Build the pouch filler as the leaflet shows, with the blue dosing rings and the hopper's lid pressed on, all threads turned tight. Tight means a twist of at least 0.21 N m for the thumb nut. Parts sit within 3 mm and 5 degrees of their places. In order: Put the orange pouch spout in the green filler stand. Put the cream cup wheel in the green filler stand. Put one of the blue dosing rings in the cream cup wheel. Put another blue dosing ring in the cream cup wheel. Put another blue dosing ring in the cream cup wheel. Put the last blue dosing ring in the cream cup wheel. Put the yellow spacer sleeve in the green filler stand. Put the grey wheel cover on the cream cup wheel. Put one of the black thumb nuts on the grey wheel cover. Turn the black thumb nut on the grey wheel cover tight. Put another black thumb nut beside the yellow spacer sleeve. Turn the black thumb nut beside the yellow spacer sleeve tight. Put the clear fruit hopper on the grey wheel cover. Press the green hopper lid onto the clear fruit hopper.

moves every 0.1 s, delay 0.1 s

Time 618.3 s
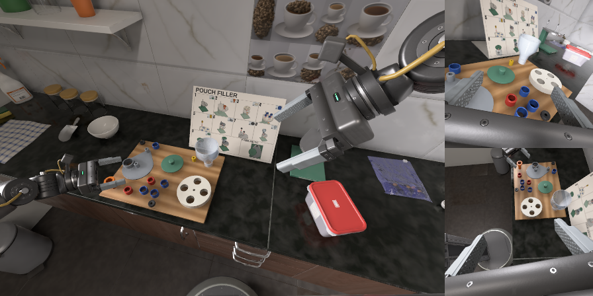C548 R527563311437577514512491599110e627532306 L407642349587522545547493412110e352592258

hold
B500500502
B500500507
B500500516
B500500524
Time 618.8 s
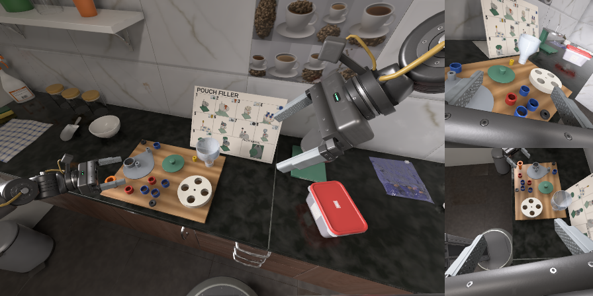C548 R527563311437577514512491599110e628532306 L407642349587522545547493412110e352592259

L498500499 B500500532
B500500539
R499500500 B500500547
B500500553
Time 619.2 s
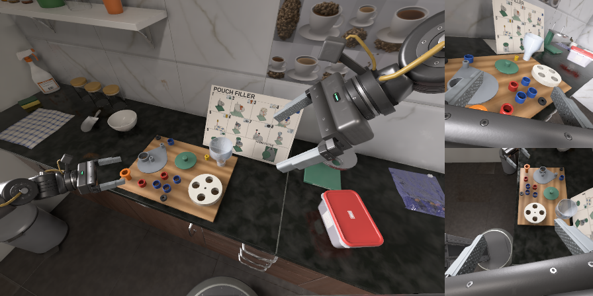C548 R527563311437577514512491599110e627532306 L407642349587522545547493412110e352592258

B500500559
R499500500 L499500499 B500500565
B500500570
B500500575
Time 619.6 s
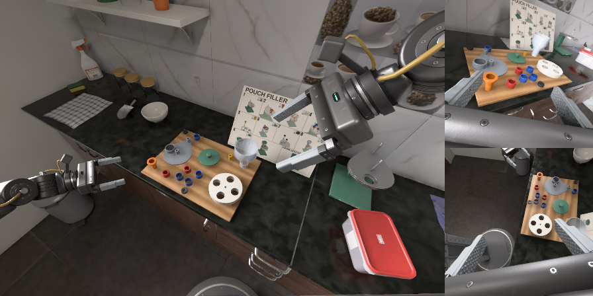C548 R526563311437577514512491599110e629532303 L407642349587522545547493412110e353592261

B500500579
B500500582
B500500585
B500500587
